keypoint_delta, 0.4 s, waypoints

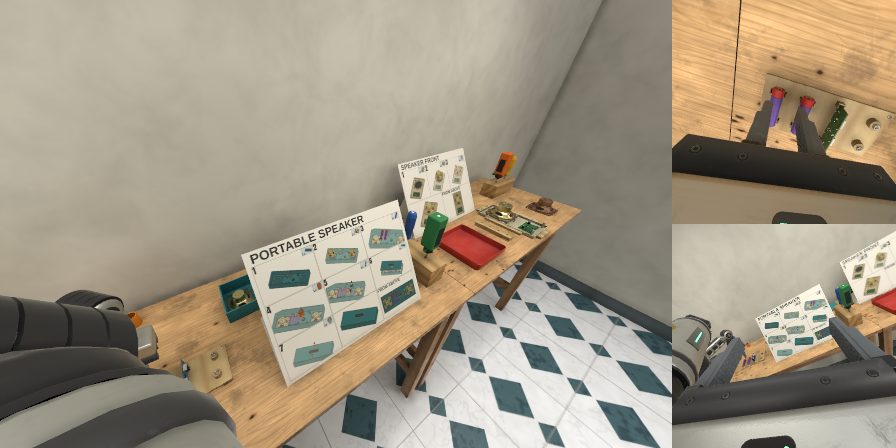R 327 156 -41, -51 7 86, 84 25 48, 110. L -391 499 181, -14 99 -7, 81 15 57, 30. Base. Head 34 34. Camera 559, 0 56 83, 100 0 0

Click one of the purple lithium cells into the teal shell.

R500500500 L498511479498500491497498493 B500500500 E501500
